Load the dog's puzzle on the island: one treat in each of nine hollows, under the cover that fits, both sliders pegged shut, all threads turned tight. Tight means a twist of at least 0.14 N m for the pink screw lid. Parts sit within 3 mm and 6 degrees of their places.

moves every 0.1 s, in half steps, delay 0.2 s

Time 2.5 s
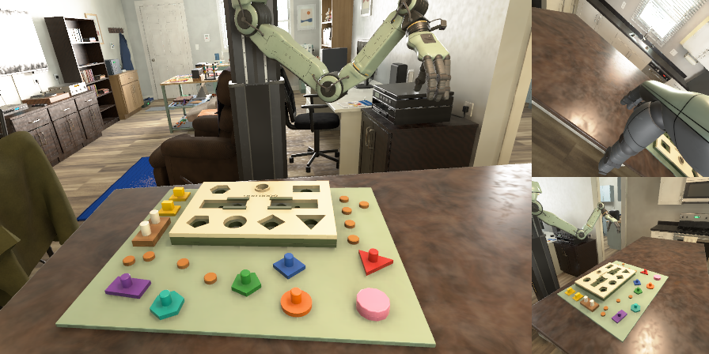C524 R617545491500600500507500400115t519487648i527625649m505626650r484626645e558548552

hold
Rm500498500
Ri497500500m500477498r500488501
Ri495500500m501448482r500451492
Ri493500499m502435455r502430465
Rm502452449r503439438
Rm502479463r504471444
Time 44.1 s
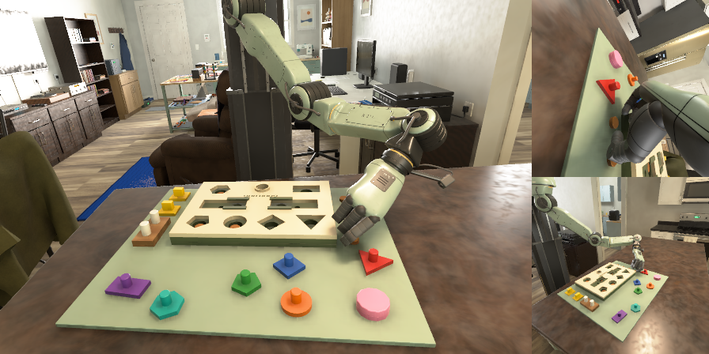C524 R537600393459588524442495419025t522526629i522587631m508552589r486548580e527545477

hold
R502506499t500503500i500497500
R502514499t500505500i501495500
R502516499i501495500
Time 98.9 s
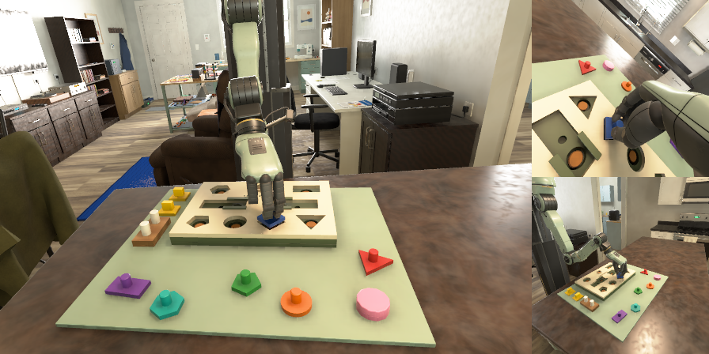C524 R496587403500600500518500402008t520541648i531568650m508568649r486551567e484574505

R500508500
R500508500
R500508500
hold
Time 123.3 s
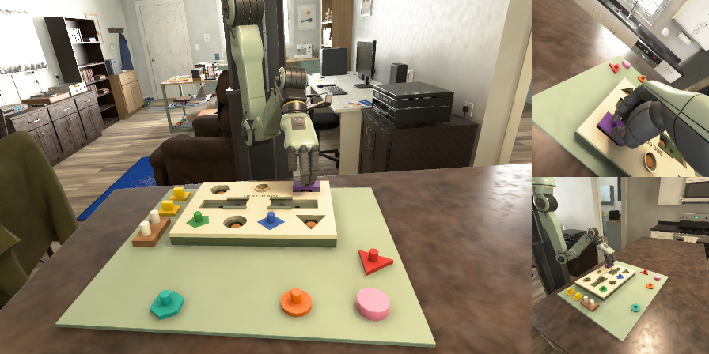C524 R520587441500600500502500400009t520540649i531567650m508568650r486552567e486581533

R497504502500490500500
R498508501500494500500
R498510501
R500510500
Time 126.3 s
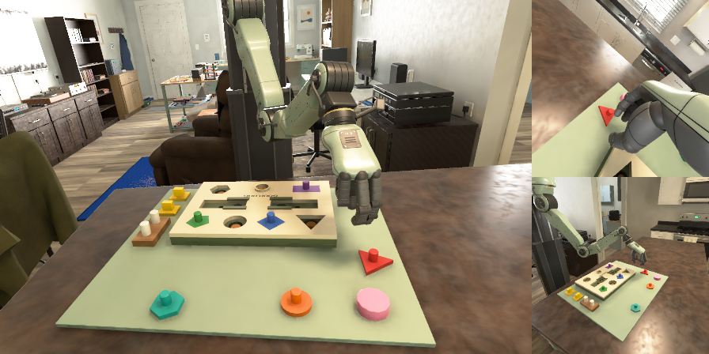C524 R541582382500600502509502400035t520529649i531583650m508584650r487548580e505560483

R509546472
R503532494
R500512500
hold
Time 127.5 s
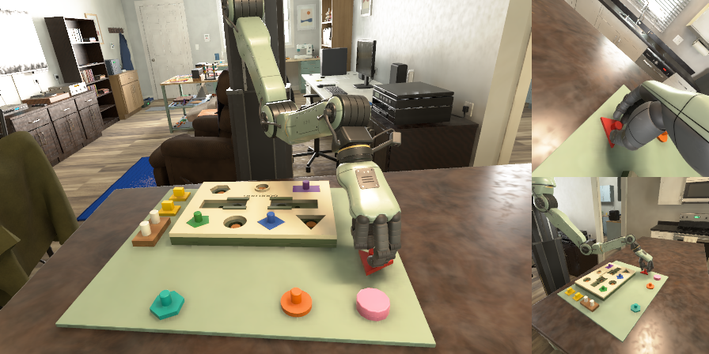C524 R544595373500600500509500400023t520535649i531576650m508578650r487548580e506557481

Rt499505500i500493500m500495500
Rt499505500i500493500m500495500
Rt500500499i499498499m500495500
Rt500503499i499496499m500499500
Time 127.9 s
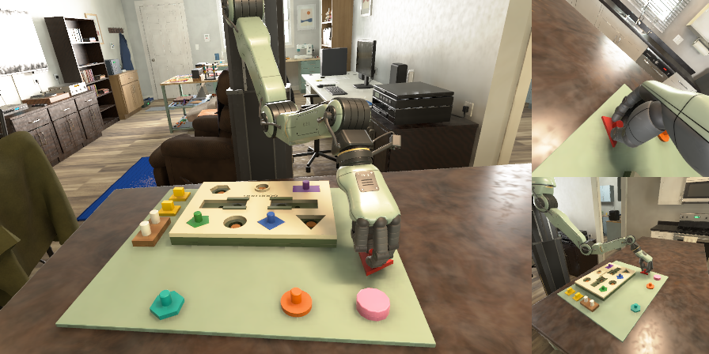C524 R544596373500600500509500400011t519540649i531569651m508572650r487548580e506558481

Rt501508498i499495498m500498499r500500499
Rt501514497i499493498m500497498r500500496
Rt501512497
R500498500r500500496
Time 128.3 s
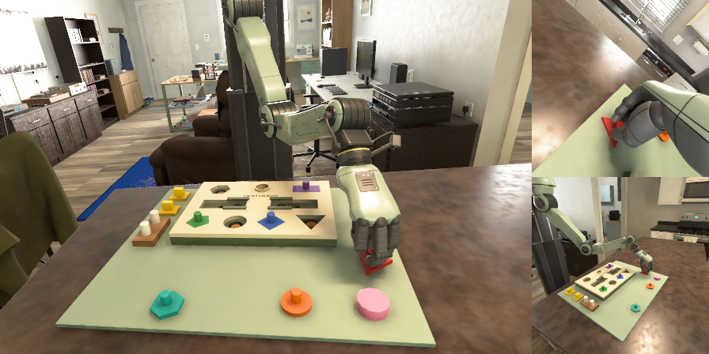C524 R544596373500600500509500400009t519541649i531567651m508570650r487548578e506558481

R498482501500496500500m500496498r500500497
R494460506500492500500r500500497
R481444520500486500500t502510497r500500497
R468442537500480500500t502511497m499495498r500501497
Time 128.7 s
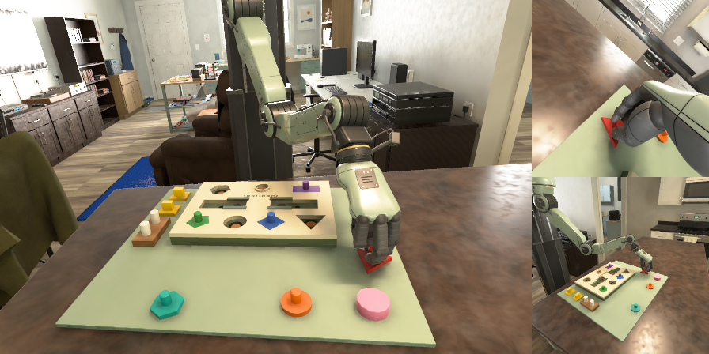C524 R543593373500600500511500401008t519541649i531567651m508570650r487548574e506558481

R454456553500476500500t502512496i498492497r500501497
R445472566502476499500t503514496m499494497r500501497
R438488569502476499500r500501497
R438498569503476501500r500501498
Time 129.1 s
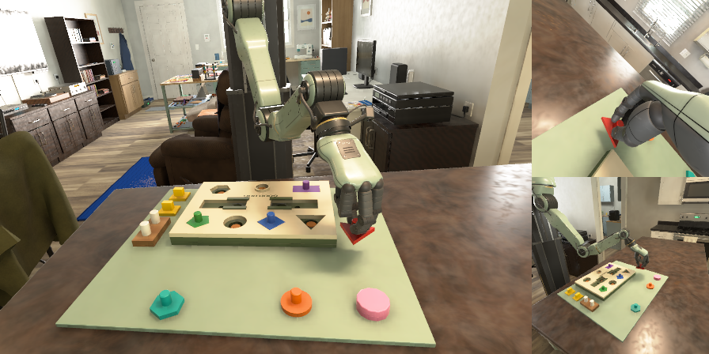C524 R535583382500600499526499404008t519542649i531567651m508570650r487549570e501561484

R440504568503476501500r500502499
R444506564503478501500
R461518545503482501500
R480528525502488499500
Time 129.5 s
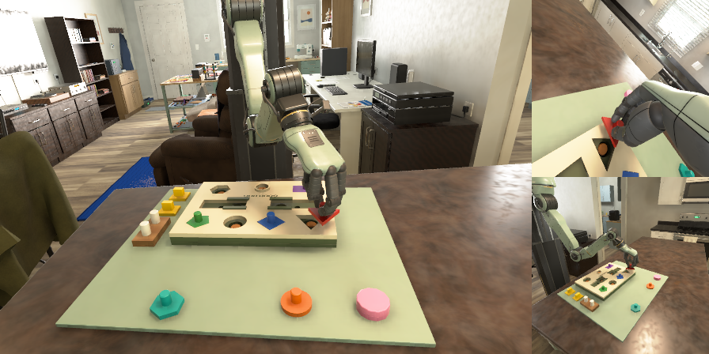C524 R522582398500600499543499410008t519542649i531567651m507570649r487551568e492569494

R492520509
hold
R500500500
R498500501501500502500
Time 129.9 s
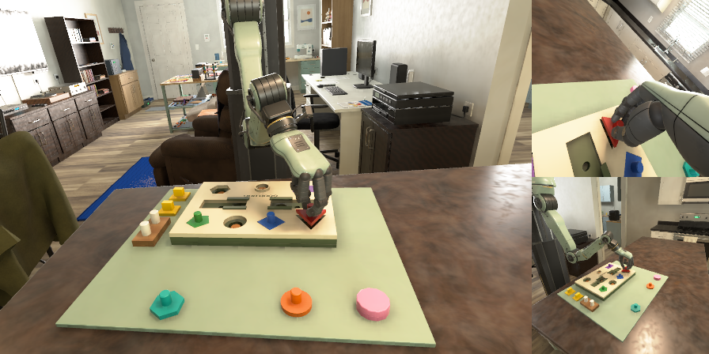C524 R518586403501600499550499413007t519542649i531567651m507570649r487552568e488572500

hold
R500500500
R500502500
R499506503
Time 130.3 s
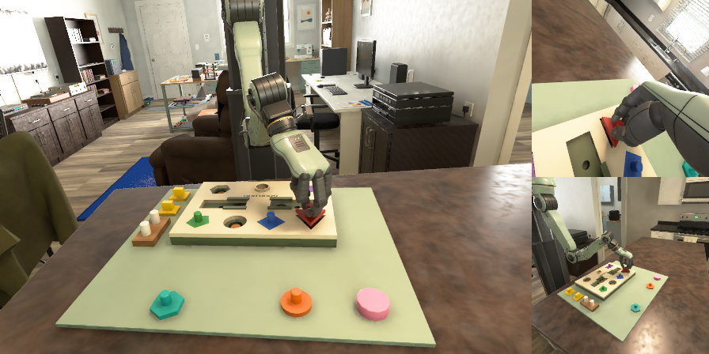C524 R518586403500600500550500413007t519542649i531567651m507570649r487552568e488572500

R499508503
R500508500
R500510500
R500512500
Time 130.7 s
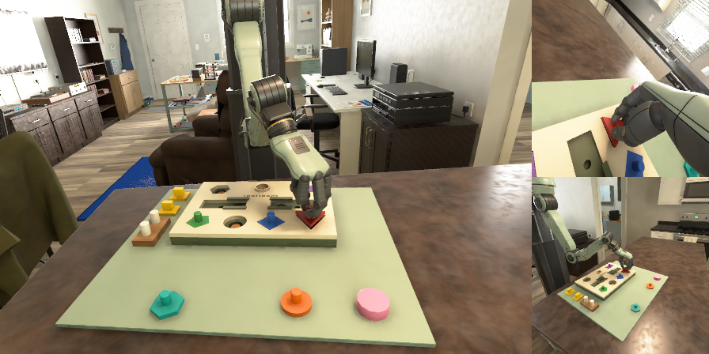C524 R518587403500600500550500413007t519542649i531567651m507570649r487552568e488572501

R500512500
R500510500
hold
hold
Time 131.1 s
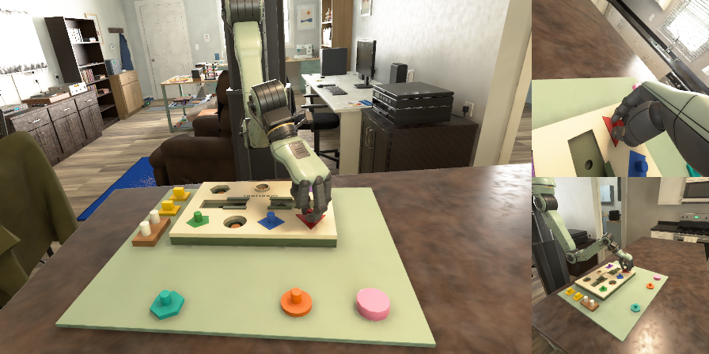C524 R518590403500600500550500413007t519542649i531567650m507570649r487552568e488573502

Rt502510497i498494498m500496499r500500499
Rt501503499i499498499m500499499r500500499
Rt500499500i500501500m500501500r500500501
R500500500500502500500r500500501
Ri500501500m500501500
R500498500t500499500i500501500m500501500
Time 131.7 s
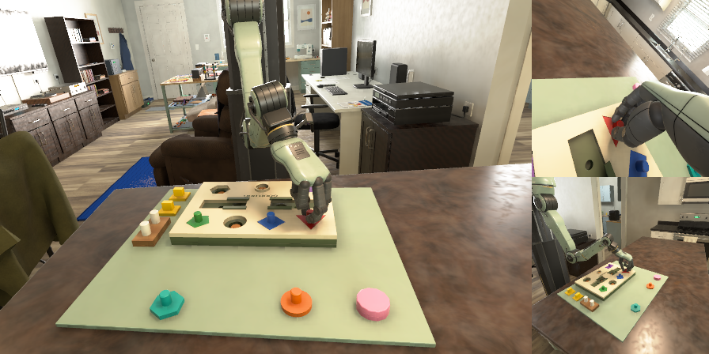C524 R518590403500600500550500413010t519541649i531568651m508570649r487552567e488573502

R500480500t500497500i500503500m500503500
R498460492t501493500i500508499m500508500r500499503
R491456464500506500500t501491500i499512499m500511500r500499506
R483462434500512500500t501491500i500512500m500511501r500499506
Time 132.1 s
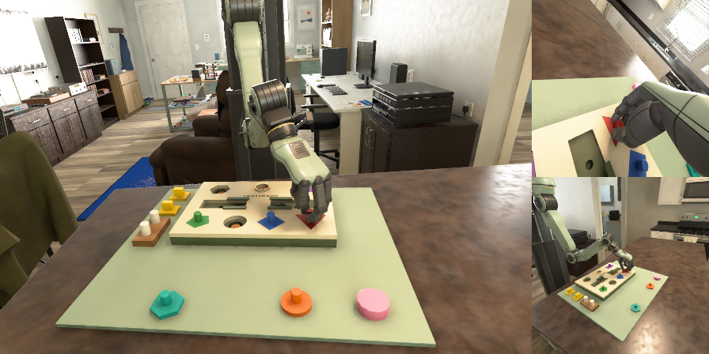C524 R518587403500600500549500413014t519538649i531571651m508573650r487552568e488572500

R478480412500514500500t500495500m501506500r500499506
R475494404500516500500i500503500m501501500r500498505
R475498404500516500500r500498504
R475498404498516501500m500499500r500499503
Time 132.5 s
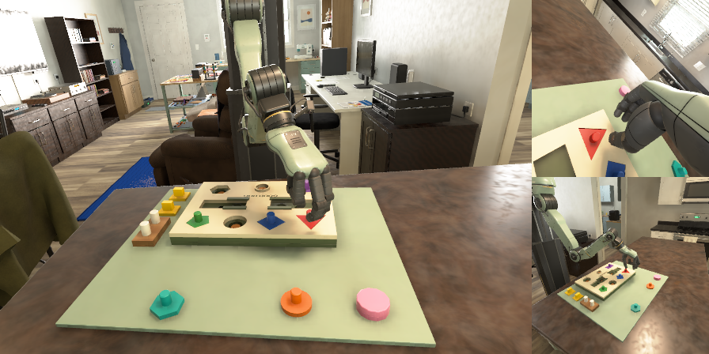C524 R515581390500600500542500409035t520529649i531583650m508584650r487550575e489566489

R474500402497516499500
R477504403497514499500
R478516409497514502500
R480528420497514502500
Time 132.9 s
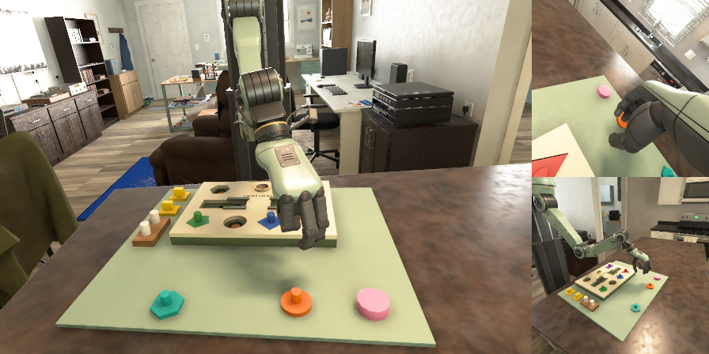C524 R509581366501600502530501405035t519529649i531583650m508583650r487548580e488552470

R487538448496512500500
R492542474496510500500
R498530492
hold
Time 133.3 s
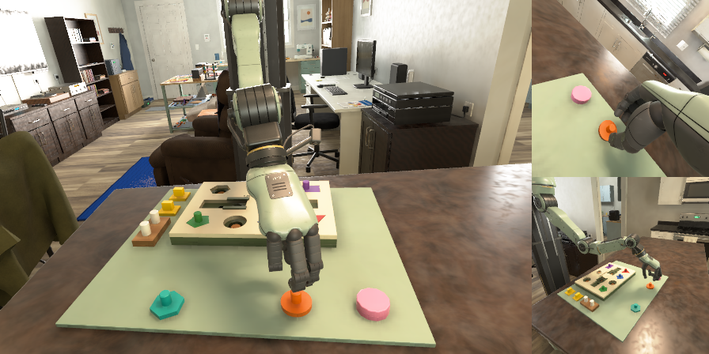C524 R505586352500600501522501402035t519529649i531583650m508583650r487548580e488545464

hold
hold
R500512500t500502500i500499500m500499500
R500520500t500506500i500495500m500495500
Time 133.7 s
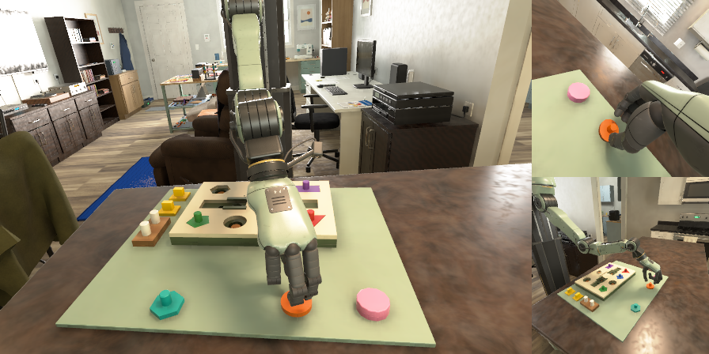C524 R505590350500600500520500402035t519529649i531583650m508583650r487548580e488545464

R500524500
R500522500t500505500i500495500m500495500
R500518500t500505500i500495500m500495500
R500510500t500504500i500495500m500495500
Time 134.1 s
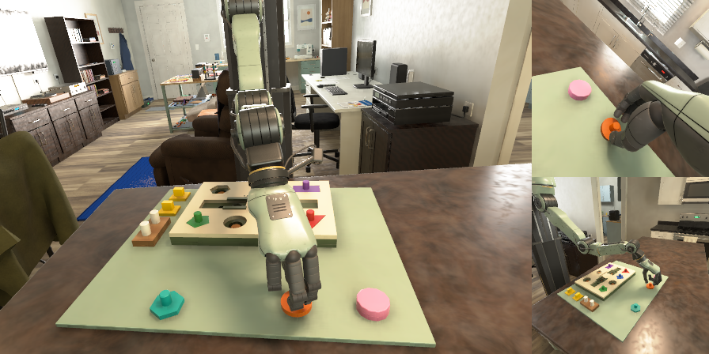C524 R505594350500600500520500402026t520534649i531579650m508579650r487548580e488546465

R500504500t500505500i500495500m500495500
Rt500505500i500495500m500495500
Rt500505500i500495500m500495500
Rt500505500i500495500m500495500
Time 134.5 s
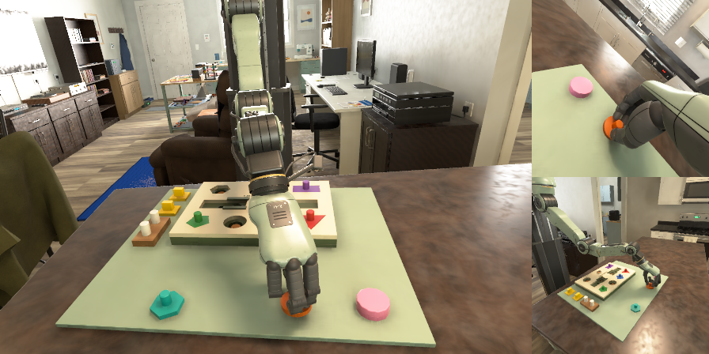C524 R505596350500600500520500402015t520539649i531573650m508573650r487548580e488546465

Rt500502499i500499499m500499499
Rt500507498i499497499m500498499r500500499
Rt501512496i499495498m499496498r500500496
Rt501514495i499494498m499494497
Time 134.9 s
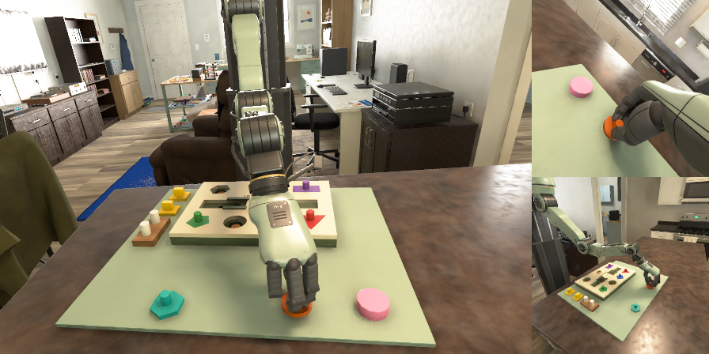C524 R505596350500600500520500402011t520541649i531571650m508570650r487548580e488546465

R500494500r500500496
R499474503i498493497m500494497r500500497
R494454510t502512497i498492498m500494498r500500497
R484446532r500500497
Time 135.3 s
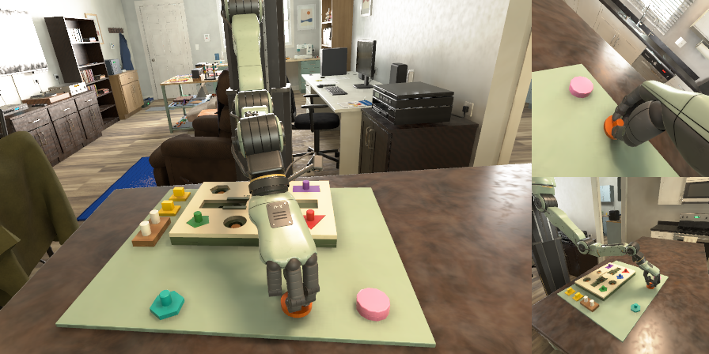C524 R505596350500600500520500402008t519543648i531571650m508570649r487548576e488546465

R472448552r500501497
R463460569
R457478582r500501497
R450492590
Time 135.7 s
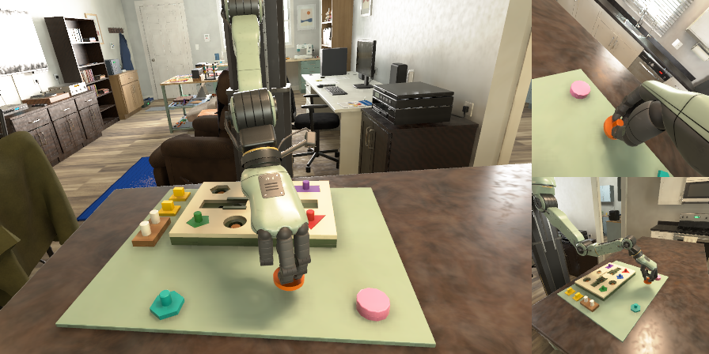C524 R500584359500600499519499402008t519543649i531570650m508569650r487549571e485553472

R448498596
R447502597r500501498
R449502598
R448502596
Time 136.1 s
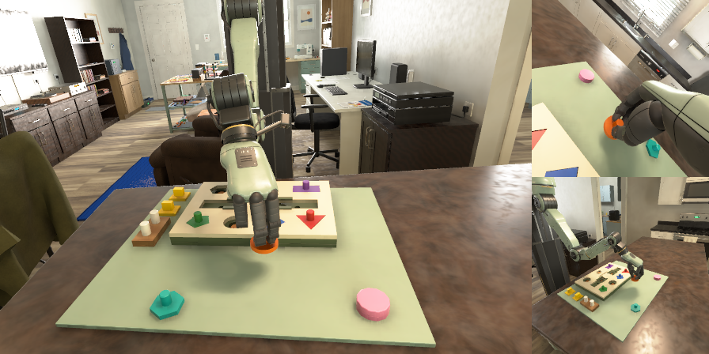C524 R491582376500600498519498402008t519543649i531570650m508569650r487550569e482563483

R448502596
R456512580
R471526553
R486528528
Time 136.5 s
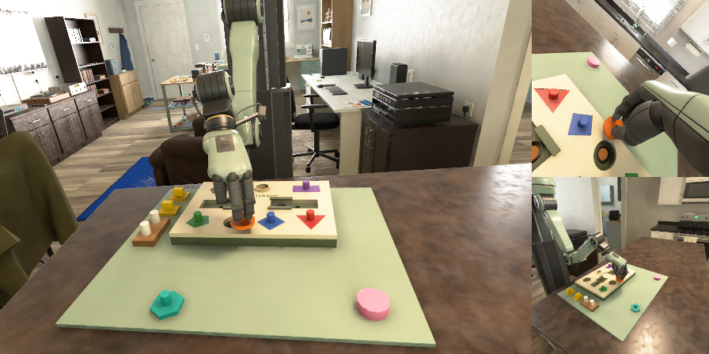C524 R478582400500600498519498402008t520543649i531570650m508569650r487551567e477573502

hold
R500504500503500501500
R500500500
hold
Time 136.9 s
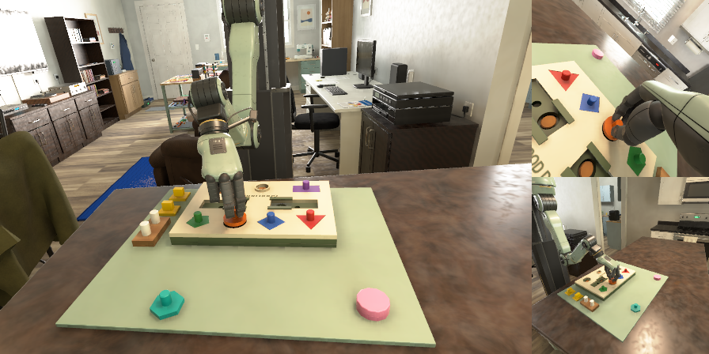C524 R476586405500600499520499402008t520543649i531570650m508569650r487551567e477575506

R498500501
R497502499t500512496m500495498r500501500
R499506498
R499508498
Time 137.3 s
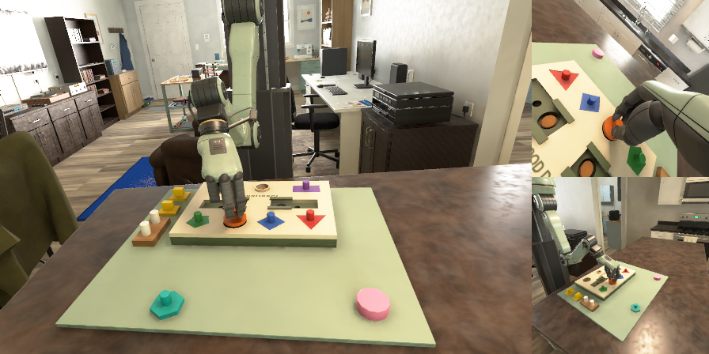C524 R475586405500600500520500402008t520543649i531570650m508569650r487551567e477574506

R500510500
R498512501
R500514500
R500512500
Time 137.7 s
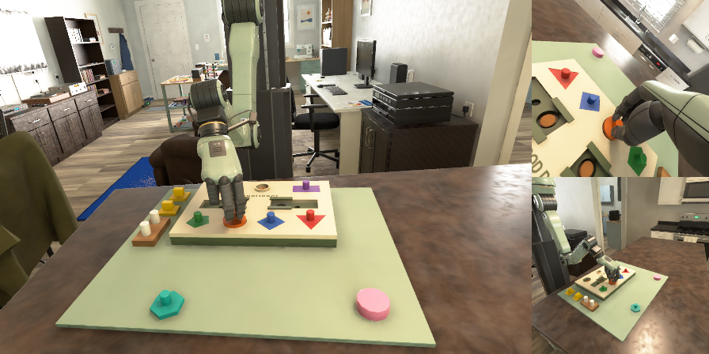C524 R475588405500600500520500402007t520543649i531570650m508569650r487552567e477575507

R500506500
R500504500
hold
hold
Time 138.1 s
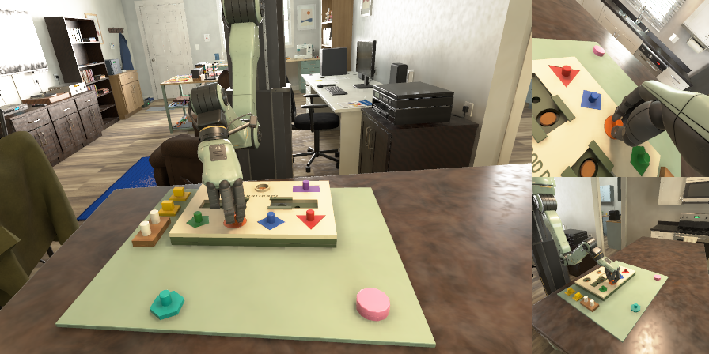C524 R475590405500600500520500402008t520542649i531570650m508569649r487552567e477575507

R499500498
hold
hold
R500502500
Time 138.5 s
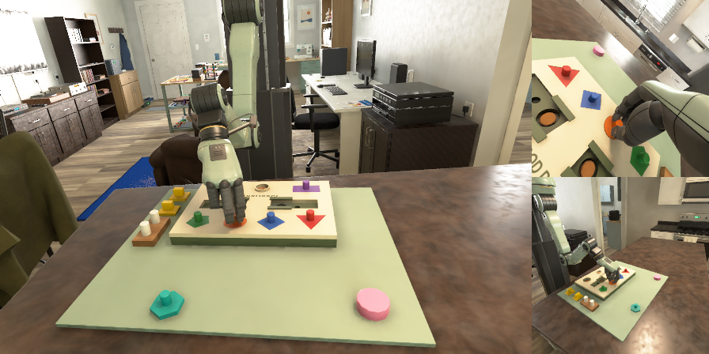C524 R475590405500600500520500402008t520542649i531569650m508568649r487552567e477575507

Rt500508498i499496499m500498499
R500504500t500501500i500499500m500499500
Rt500499500i500501500m500501500
R500504500500502500500
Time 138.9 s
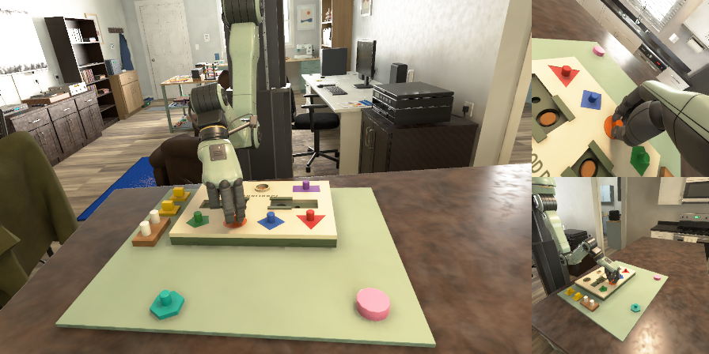C524 R475590405500600500519500402008t520542649i531570650m508569649r487552567e477575507

Rt500499500i500501500m500501500
Ri500501500m500502500
R500494500t500496500i500504500m500505500
R499472498500502500500t500492499i500509499m500510500r500498505
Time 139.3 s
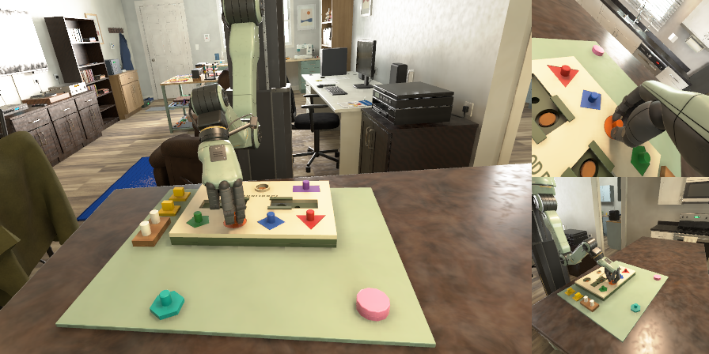C524 R475590405500600500519500402012t520540649i531571650m508570650r487552567e477575508

R491454484500506500500t500490499i499511499m500512500r500497507
R478456453500514500500t500492500i500509500r500498509
R464470424500520500500r500499507
R456486410500522500500i500501500r500500505
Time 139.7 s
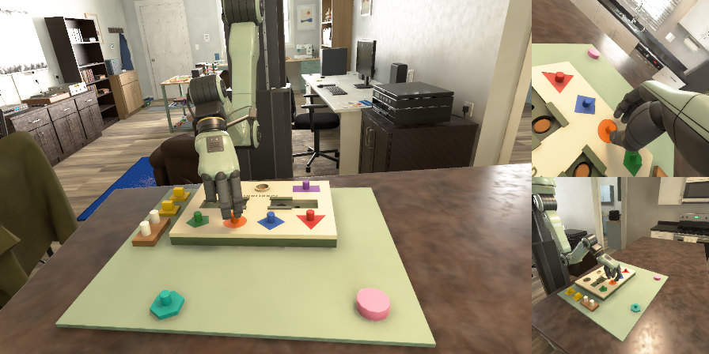C524 R473582400500600500513500401032t520531648i531582650m508582649r487549574e476572501

R454498407500524500500
R453500405498526501500
R453498405498526501500r500500501
R455498404498524501500
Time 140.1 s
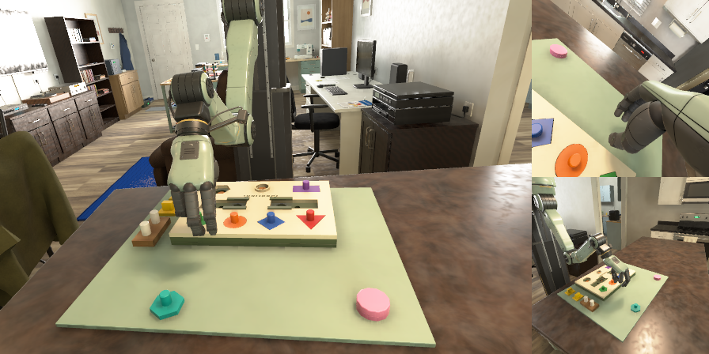C524 R463581380500600501495501400035t519529649i531583650m508583649r487549579e473563485

R455506408497524502500
R459518415497524502500
R464528428497522502500
R476538454497516502500
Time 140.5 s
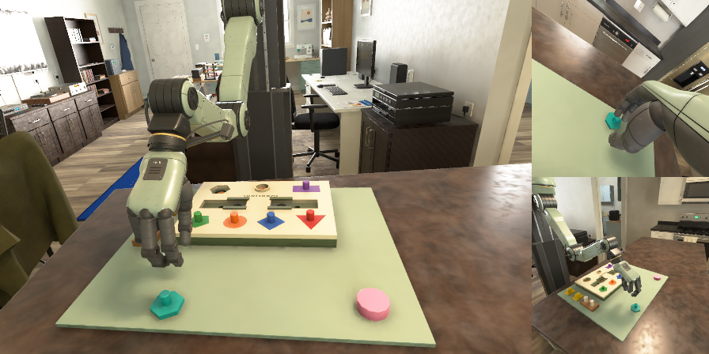C524 R453583360500600501477502403035t520529649i531583650m508583650r487549580e470551470

R490542478497512502500
R498528492
R500510500
hold
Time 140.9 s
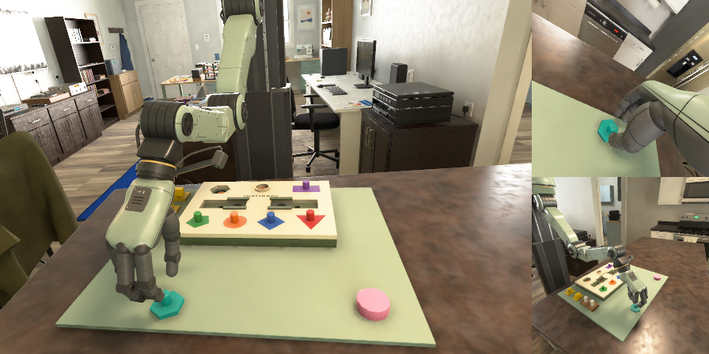C524 R450589353500600501468501405035t520529649i531583650m508583650r487549580e469547466

hold
R499510498t500503499i500499500m500499500
R499520498t500506499i500496500m500496500
R499524498t500505500
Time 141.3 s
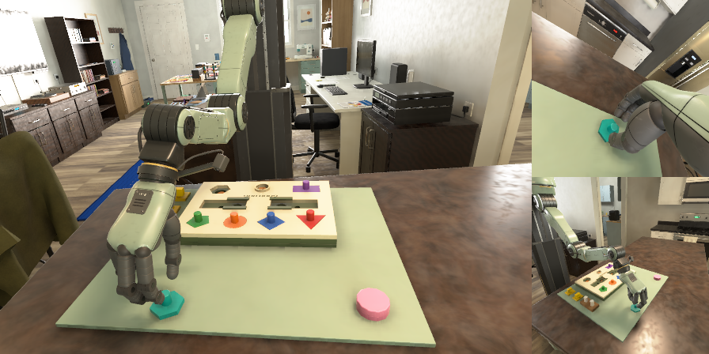C524 R450590353500600500468500405035t520529649i531583650m508583650r487549580e470547467

R499522498i500496500m500496500
R500516500t500503500i500496500m500496500
R500508500t500504500i500496500m500496500
R501504502i500496500m500496500
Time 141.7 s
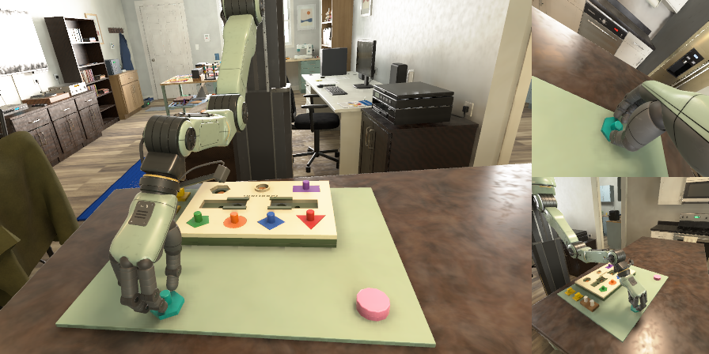C524 R450595353500600500468500405026t520534649i531579650m508579650r487549580e470548467

Rt500503500i500496500m500496500
R500500500t500504500i500496500m500496500
Ri500496500m500496500
Rt500504500i500496500m500496500
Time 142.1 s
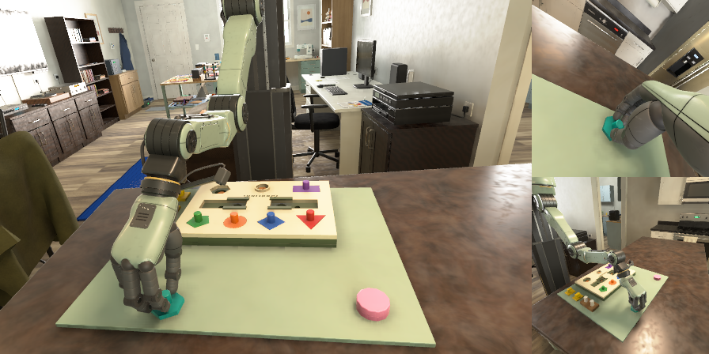C524 R450596353500600500468500405017t520538649i531574650m508574650r487549580e470548467

Rt500499500i500496500m500496500
Ri500501500m500496500
Rm500495500
Rm500498500
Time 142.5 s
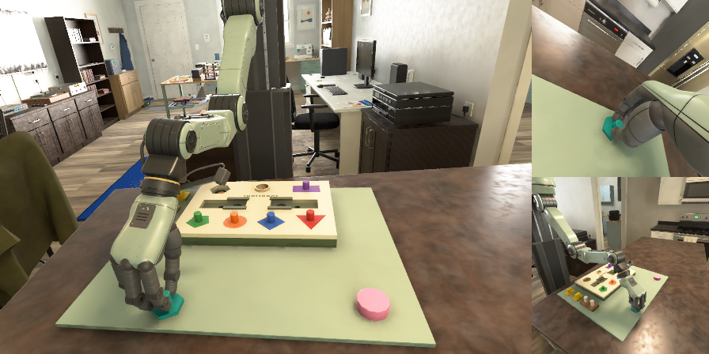C524 R450596353500600500468500405012t520539649i531570650m508569650r487549580e470548467

Rt500506498i500496499m500499499r500500499
Rt500510498i499494499r500500496
Rt500507498i499495499
Rt500506499m500498499r500500496
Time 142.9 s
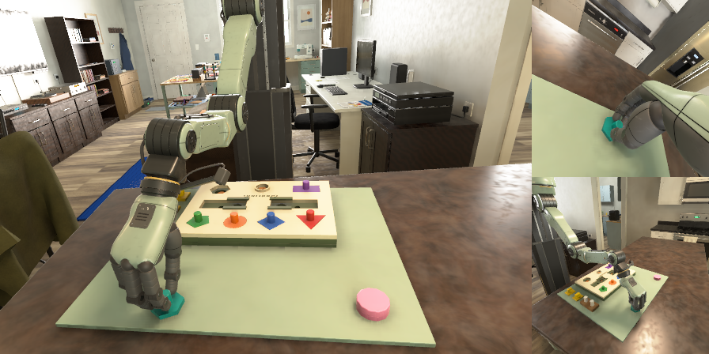C524 R450596353500600500468500405010t520540648i531570650m508568650r487549578e470548467

Rt501507498m500496498r500500497
Rt501508498i500496499r500500497
R500496500r500500497
R499476503502498499500r500501497
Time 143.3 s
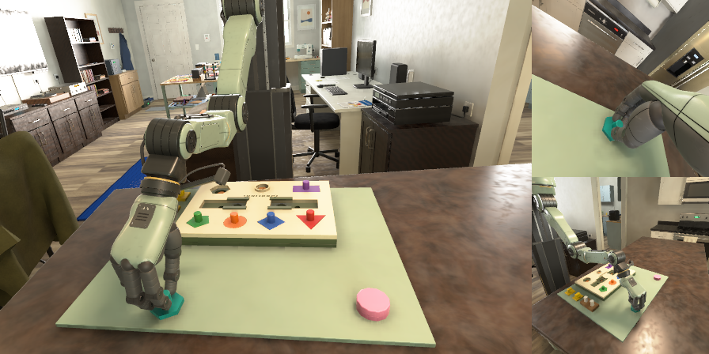C524 R450596353500600500468500405009t519541648i530570650m508568650r487549574e470548467

R500452509500494500500r500501497
R503438530499490498500
R505438554500488500500t501509497i499495498m500495498r500501497
R509450573500486500500t501510497i498494498
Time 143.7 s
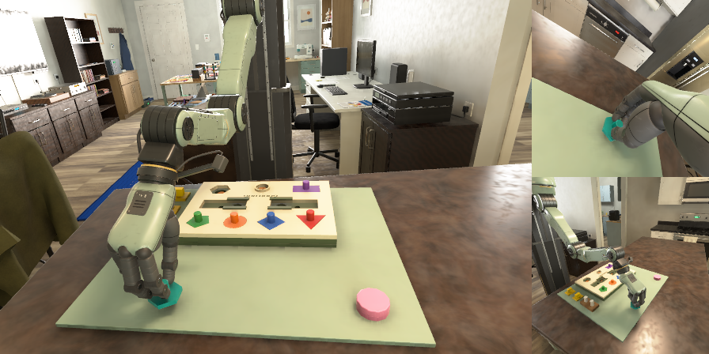C524 R450589354500600500471500404009t520541648i531570650m508568649r487550571e469548468

R511468588502486499500t501511497m500494498r500501498
R512486599503484498500r500501499
R513496605503484498500
R512500610502484499500
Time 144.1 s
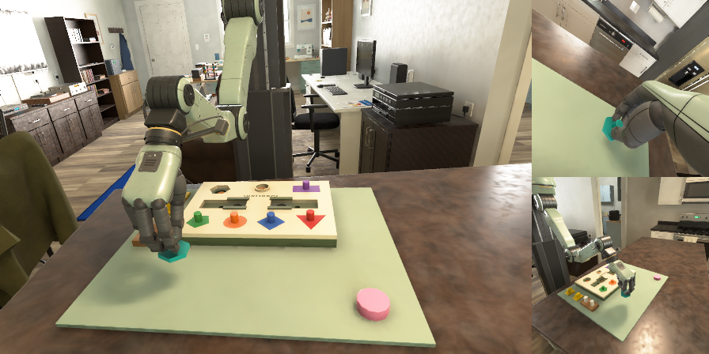C524 R453579374500600499483499401008t520541648i530569650m508568650r487551568e469560481

R513502612503484501500m499495497
R515502611504484500500
R514502609503482498500
R514502609503482498500
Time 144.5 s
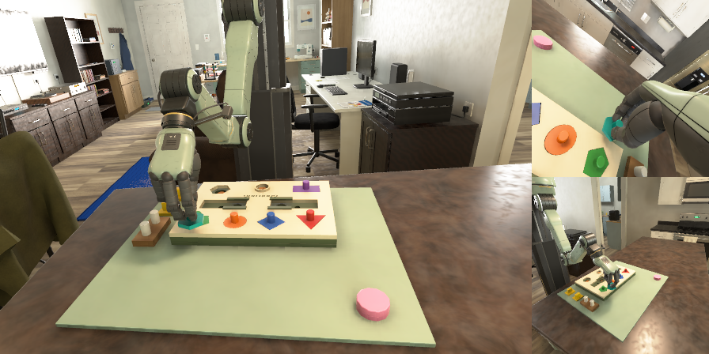C524 R455579399499600499495499400008t520541648i530569650m508567649r487551568e471571498

R512502610503484498500
R512502610502484499500
R514502609502484499500
R514504609504484500500
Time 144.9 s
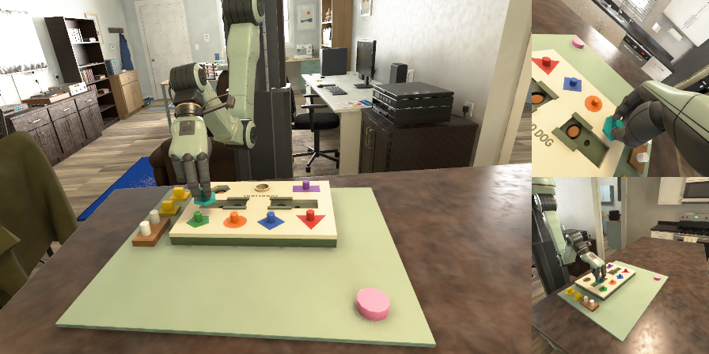C524 R458579420500600499506499400008t520541648i530569650m508567649r487551568e472576511

R512510606504484500500
R510522586503486498500
R507538553502490499500
R505536525502494499500t501509497m500496498
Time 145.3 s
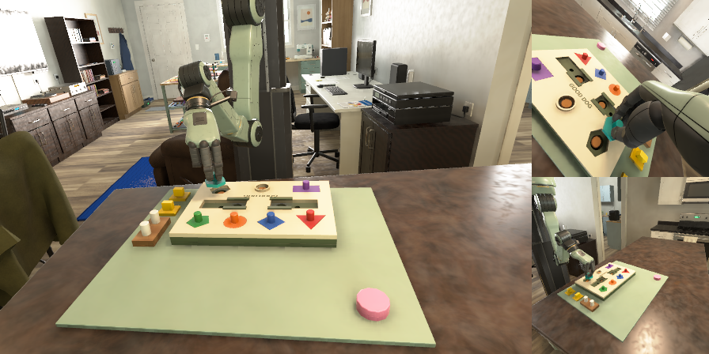C524 R461581445500600499519499402008t520541648i530569650m508567649r487551568e478581532

R502520508t501508498i499495498m500497499
R500504500502498499500
hold
hold
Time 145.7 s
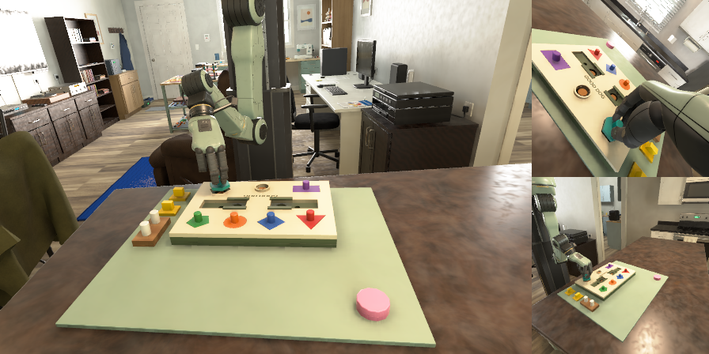C524 R462586448500600500522500402009t520541648i530569650m508568649r487551568e481581538

R500502500
R499504498500496500500
R498506497
R499508498
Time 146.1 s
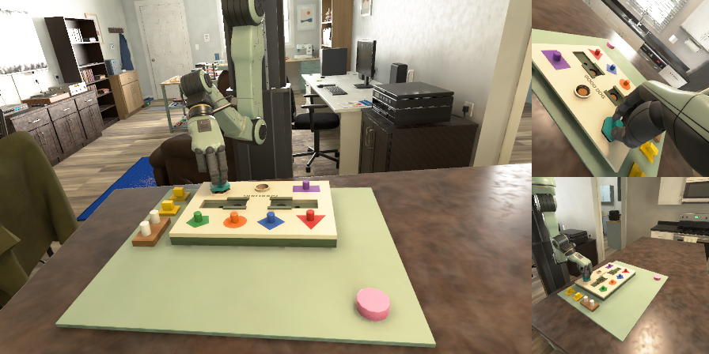C524 R461586448500600500523500403009t520541648i530569650m508568649r487551568e480581537

R500510500
R500510500
R500510500
R500510500
